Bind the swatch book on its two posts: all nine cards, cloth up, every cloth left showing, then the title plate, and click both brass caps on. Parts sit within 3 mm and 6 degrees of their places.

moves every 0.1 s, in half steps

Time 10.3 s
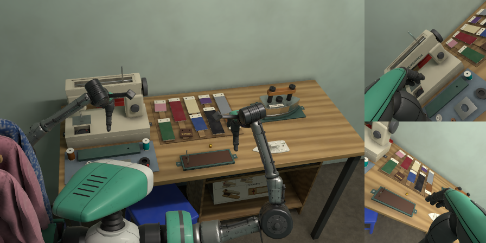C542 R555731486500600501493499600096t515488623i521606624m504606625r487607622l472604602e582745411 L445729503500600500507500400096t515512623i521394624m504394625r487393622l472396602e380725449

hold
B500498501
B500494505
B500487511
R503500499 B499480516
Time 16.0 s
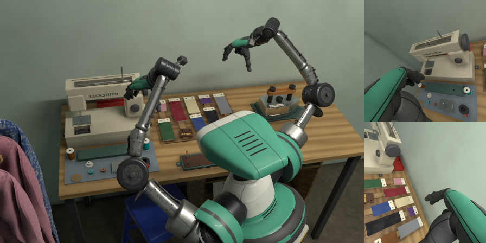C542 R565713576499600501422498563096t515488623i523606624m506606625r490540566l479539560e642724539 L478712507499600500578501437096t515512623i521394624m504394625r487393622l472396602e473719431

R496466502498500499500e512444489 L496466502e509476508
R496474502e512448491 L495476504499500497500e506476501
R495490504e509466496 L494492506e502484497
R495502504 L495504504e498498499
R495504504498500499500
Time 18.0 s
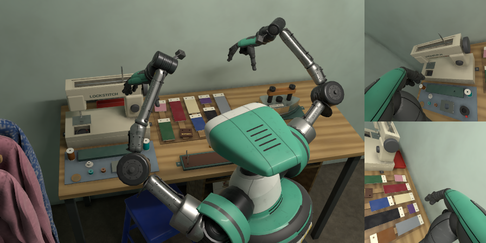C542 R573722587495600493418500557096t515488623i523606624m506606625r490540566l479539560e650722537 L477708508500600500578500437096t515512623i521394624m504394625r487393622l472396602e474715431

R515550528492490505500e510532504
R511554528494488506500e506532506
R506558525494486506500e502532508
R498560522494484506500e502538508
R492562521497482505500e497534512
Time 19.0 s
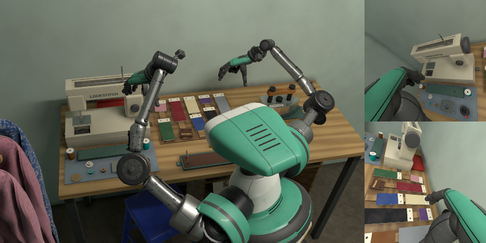C542 R568752597489598484405494530096t515488623i523606624m506606625r490540566l479539560e648740543 L477708508500600500578500437096t515512623i521394624m504394625r487393622l472396602e474715431

R460556501502476504500e478516520
R458550500505478503500
R459546498506478501500
R459540498507478500500
R462536497509478501500e475506517
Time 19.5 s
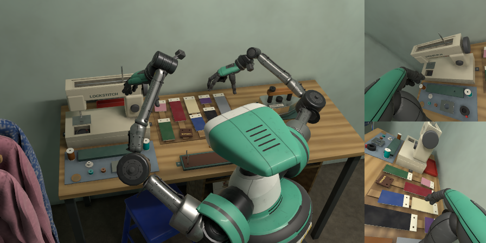C542 R556766597491599486401492507096t515488623i523606624m506606625r490540566l479539560e642744548 L477708508500600500578500437096t515512623i521394624m504394625r487393622l472396602e474715432

R464532497509480501500e479504515
R471528498510482499500e480500513
R474526500511484497500e480500513
R477520502511484497500e484496511
R483518501511486497500
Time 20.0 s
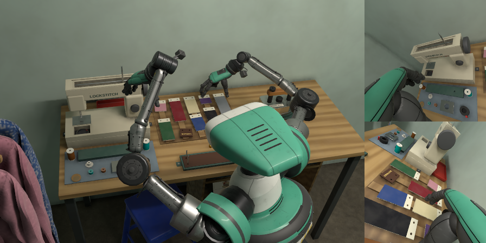C542 R549773597494600494401493490096t515488623i523606624m506606625r490540566l479539560e636744551 L477709508500600500578500437096t515512623i521394624m504394625r487393622l472396602e474715431

R486514503510488499500
R491512504508490498500
R492510505508490498500e491492506
R495508504507492497500e495482504
R497504505507494497500
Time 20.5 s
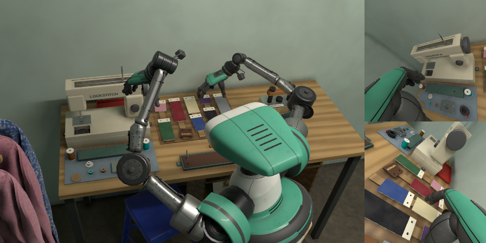C542 R547776599496600501402497481096t515488623i523606624m506606625r490540566l479539560e633742552 L477708508500600500578500437096t515512623i521394624m504394625r487393622l472396602e474715431

R498502503506496499500
R499504502
hold
R500500500501500498500e502492501
Re502484501
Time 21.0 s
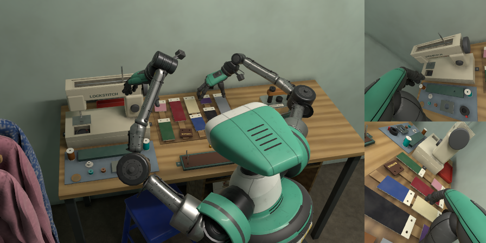C542 R546777600497600503402498480096t515488623i523606624m506606625r490540566l479539560e633741553 L477709508500600500578500437096t515512623i521394624m504394625r487393622l472396602e474715431

hold
Re504490498
hold
hold
R501504498t500503501i500494501m500497500
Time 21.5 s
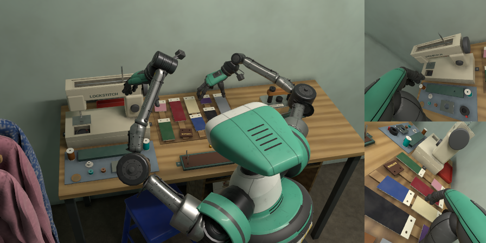C542 R546777600497600503402498480096t515488623i523605624m506606625r490540566l479539560e633739552 L477709508500600500578500437096t515512623i521394624m504394625r487393622l472396602e474715431

R501508498t500508501i500489501m500492500
R501514498t500512501i501486501m500488500
R499518497t500511500i501488500m500488500
R499520497500498500500t500511500i500491500m500488500
R499522497t500505500i500496500m500495500
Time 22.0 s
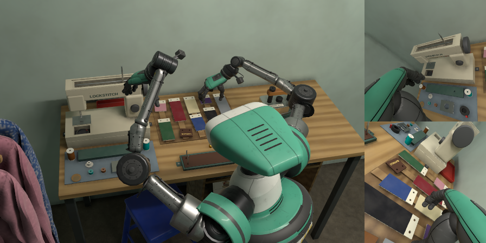C542 R546781599498600503402498479071t515503624i524587626m506591625r490540566l479539560e633740552 L477709508500600500578500437096t515512623i521394624m504394625r487393622l472396602e474715431

R498522499t500506500i500497500m500495500
R498520499t500504500i500499500m500499500
R499520497t500511500i499495500m500495500r500500498l500500498
R499520497t500502500i500499500m500499500r500500499l501500500
R499520497t500499500i500501500m500499500r500500501
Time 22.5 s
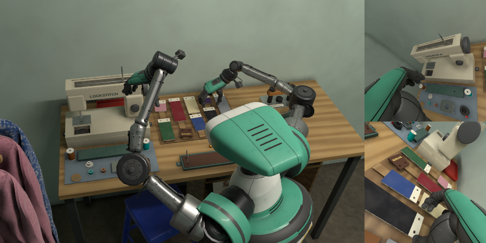C542 R546787599498600503402498479057t515512624i523583626m506585625r490540565l479539559e634741552 L477709508500600500578500437096t515512623i521394624m504394625r487393622l472396602e474715431

R499520497r500500501l500500501
R499524497
R498528499
R500530500
R501528498
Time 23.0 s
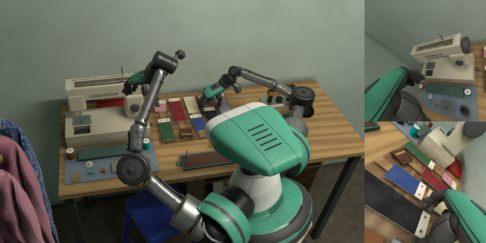C542 R545794598498600503402498479061t515509624i524585626m506585625r490540566l479539560e634742552 L477709508500600500578500437096t515512623i521394624m504394625r487393622l472396602e474715431

R501518498
R500508500
R500502500
hold
Rt500503500i500498500m500497500
Rt500509500i500492500m500492500
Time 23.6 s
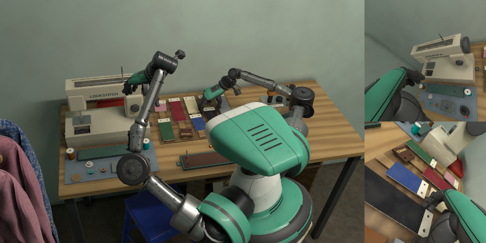C542 R545796598498600503402498479060t515510624i524585626m506585625r490540566l479539560e634743552 L477709508500600500578500437096t515512623i521394624m504394625r487393622l472396602e474715431

Rt500502500i500500499m500499500
Rt500507499i500497499m500497499r500500499l500500499
Rt501517497i499493499m500493498r500500497l501500497
Rt502526495i499487499m500488497
Rm500488497r500500497l501501497
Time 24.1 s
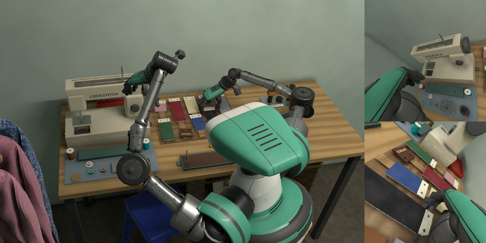C542 R545796598498600503402498479051t515516624i523581625m506581625r490540564l479539557e634743552 L477709508500600500578500437096t515512623i521394624m504394625r487393622l472396602e474715431

Rt502525495i499485499m500485497r500500497
Rr500500497l500500498
Rt501526495r500500497l500500498
hold
R500498500i499487498m500487497r500501497l500501498
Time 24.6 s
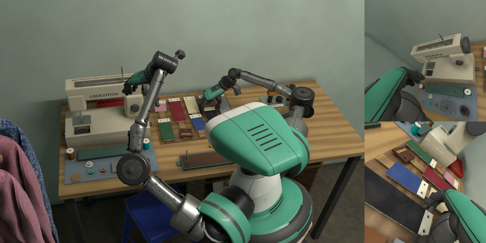C542 R545796598498600503402498479050t515515624i524580625m506580625r490540560l479540554e634743552 L477709508500600500578500437096t515512623i521394624m504394625r487393622l472396602e474715431

R500492500
R499482494500498500500
R494468482500490500500t502527494r499501498l500501498
R489456465500482500500
R481446439500468500500
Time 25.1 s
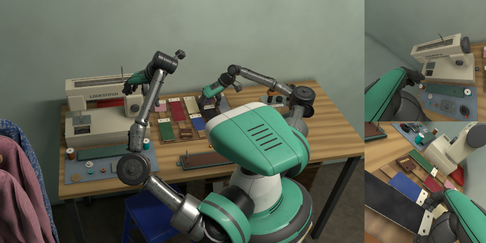C542 R544789593497600503405498470050t515515624i524580625m507580625r490541556l478542551e634742552 L477709508500600500578500437096t515512623i521394624m504394625r487393622l472396602e474715431

R476442421500460500500r500502499
R475452426499462502500
R480466438499468502500
R483474445498472499500e486486508
R483476447498472499500
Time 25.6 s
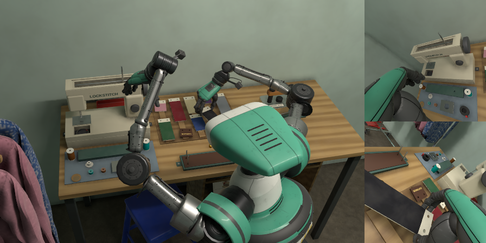C542 R538779576496600502419498442050t515515624i524580625m507580625r490543556l478542551e631740553 L477709508500600500578500437096t515512623i521394624m504394625r487393622l472396602e474715431

R483480445500472500500
R484488443500472500500
R483492445498472499500
R483494445498470499500
R481496443499470502500
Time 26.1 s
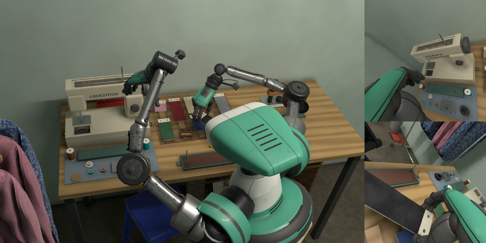C542 R534776561496600501437498422050t515515624i524580625m507580625r490543556l478542551e626738555 L477709508500600500578500437096t515512623i521394624m504394625r487393622l472396602e474715431

R482498442499470502500
R482502442500470500500
R482502442500470500500e470486507
R482502442498470499500
R482500442498472499500
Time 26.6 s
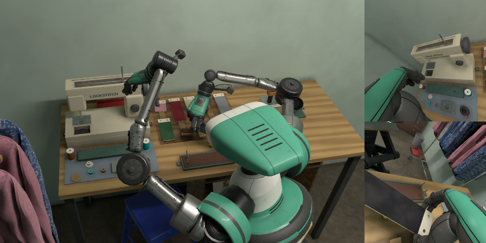C542 R529777546496600500461498408050t515515624i524580625m507580625r490543556l478542551e619735557 L477708508500600500578500437096t515512623i521394624m504394625r487393622l472396602e474715431

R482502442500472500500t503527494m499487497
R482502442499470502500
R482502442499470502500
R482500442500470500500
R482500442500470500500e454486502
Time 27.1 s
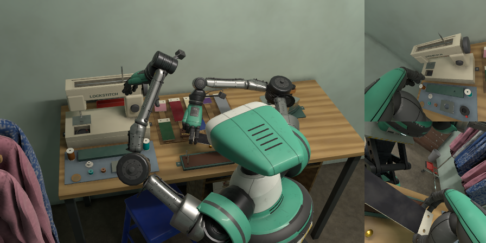C542 R524777530496600499487498401050t516515624i524580625m506580625r490543556l478542551e609735558 L477708508500600500578500437096t515512623i521394624m504394625r487393622l472396602e474715431

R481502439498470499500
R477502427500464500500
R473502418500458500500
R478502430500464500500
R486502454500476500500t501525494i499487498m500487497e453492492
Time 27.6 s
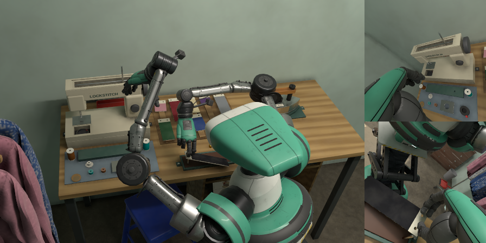C542 R518778512497600498518499402014t518539619i523568624m506568622r490543556l478542551e592732557 L476709508500600500578500437096t515512623i521394624m504394625r487393622l472396602e474715431

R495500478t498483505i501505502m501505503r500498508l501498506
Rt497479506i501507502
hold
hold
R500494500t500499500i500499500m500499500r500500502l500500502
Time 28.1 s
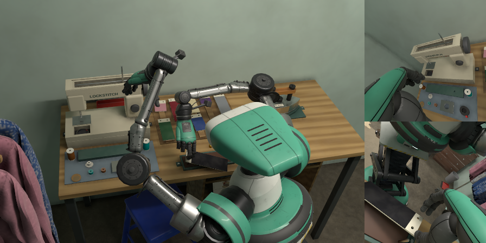C542 R518778511497600498521499402038t515520625i523573625m507574625r490541563l479540557e590731557 L477708508500600500578500437096t515512623i521394624m504394625r487393622l472396602e474715431

R500490500t500499500i500501500m499500500r500500502
R500486500t500494500i500506500m500506500l500500502
R501488498t500498500i500502500m500502500r500499501
R504494498502502501500t500494500i500506500m500506500l500499501
R506500499504502505500t501490500i500509500m500509500
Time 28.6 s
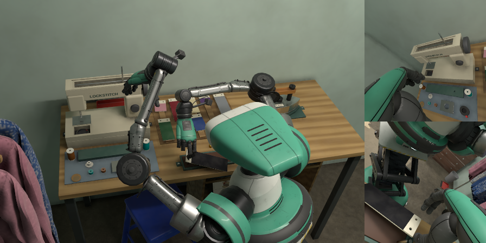C542 R518776510497600499520499402048t514515625i523579626m506579625r490540566l479539560e590731557 L477709508500600500578500437096t515512623i521394624m504394625r487393622l472396602e474715431

R511502497508506510500t501489500i500511500m500511500
R514504497510508514500i500507500m500507500
R519506495511510516500
R522508495512512519500
R522508495513514520500
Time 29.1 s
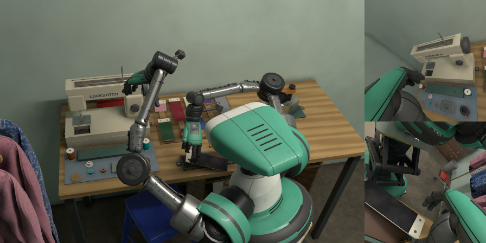C542 R521777510485598508512510401067t515506625i524588626m506588625r490540566l478539560e600731558 L477709508500600500578500437096t515512623i521394624m504394625r487393622l472396602e474715431

R522508495514514518500
R522510495514512518500e549496497
R522510495514512518500
R520508494513512517500
R518506494509510515500
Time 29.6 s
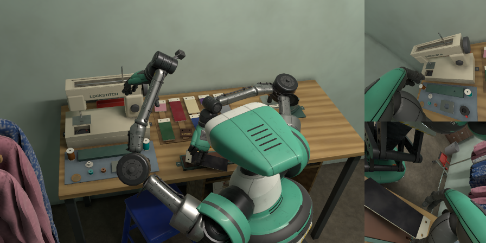C542 R527780509469592525496525403067t515506625i524588626m506588625r490540566l478539560e613731557 L477709508500600500578500437096t515512623i521394624m504394625r487393622l472396602e474715431

R512506496507506511500
R508504498506504506500
hold
hold
hold
R498506499
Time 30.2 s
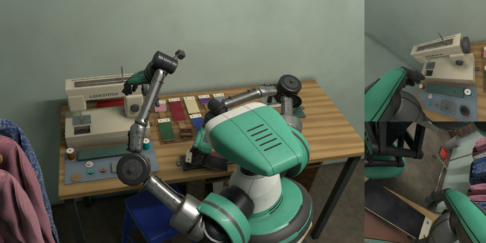C542 R528780509466590528493527404067t515506625i524588626m506588625r490540566l478539560e617732557 L477709508500600500578500437096t515512623i521394624m504394625r487393622l472396602e474715431

R497512501502500501500
R495516504
R495516504
R495516504
R497514505
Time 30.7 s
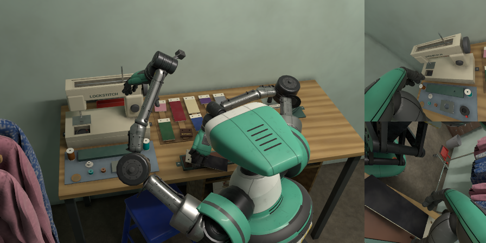C542 R527784510466589529493528404067t515506625i524588626m506588625r490540566l478539560e616733557 L477709508500600500578500437096t515512623i521394624m504394625r487393622l472396602e474715431

R497510505
R498508503
hold
R500502500
hold
hold
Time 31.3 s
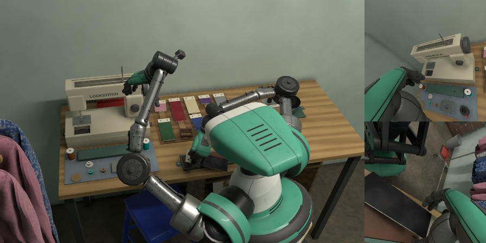C542 R526786511466589529493528404067t515506625i524588626m506588625r490540566l478539560e616734557 L477709508500600500578500437096t515512623i521394624m504394625r487393622l472396602e474715431

hold
Rt500505500i500495500m500494500
Rt500510500i500490500m500489500
Rt500511500i500489500m500488500
Rt499510500i500495500m500495500
Rt500503499i500499499m500498499
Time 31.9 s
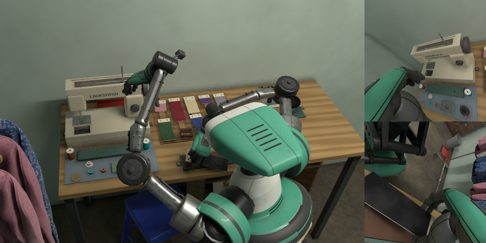C542 R526786511466589529493528404053t515512625i524580626m506579626r490540566l478539560e616734557 L477709508500600500578500437096t515512623i521394624m504394625r487393622l472396602e474715431

Rt500512498i500495499m500495498r500501498l501501498
Rt501521497i499490499m500490497r500500497
Rt502523496i499489499m499489497r500500497l501500497
Rt502524496i499488498m499487497r500500497l500500497
Ri499487498r500500497
Rm500487497r500500497l500500498
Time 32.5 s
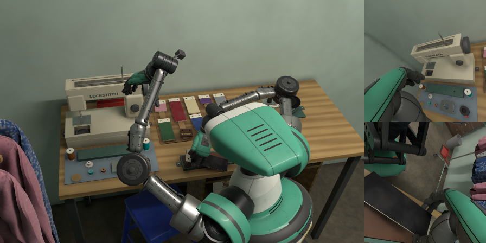C542 R526786511466589529493528404050t515513624i524579625m506579625r490540562l479539556e616734557 L477709508500600500578500437096t515512623i521394624m504394625r487393622l472396602e474715431

Rr500500497l501501498
hold
R500498500498498499500r500501497l500501498
R500494500
R499490502496496495500
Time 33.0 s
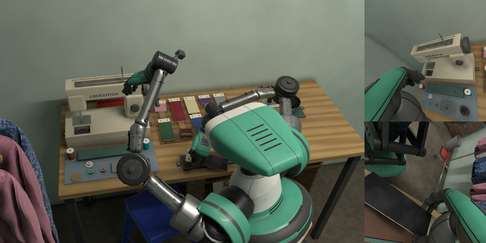C542 R526786511466590528493527404050t516513624i524579625m506578625r490541557l479541552e616734557 L477709508500600500578500437096t515512623i521394624m504394625r487393622l472396602e474715431

R499486502492494490500r499501499l500501499
R497486501491490485500
R498486499489488484500
R499486497486486482500r500502499l500500499e468490502
R500488496485486479500
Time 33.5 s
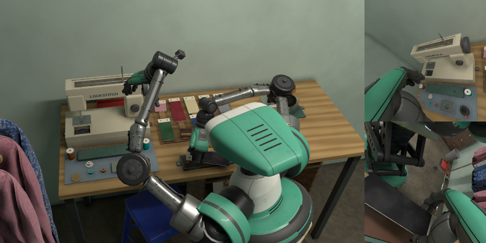C542 R526783510474595518504520402050t516513624i524579625m506578625r490542556l478542552e610732558 L477709508500600500578500437096t515512623i521394624m504394625r487393622l472396602e474715431

R499488494485486479500
R499490494487486480500
R500490496487486480500
R500490496487488483500
R500492496490490486500
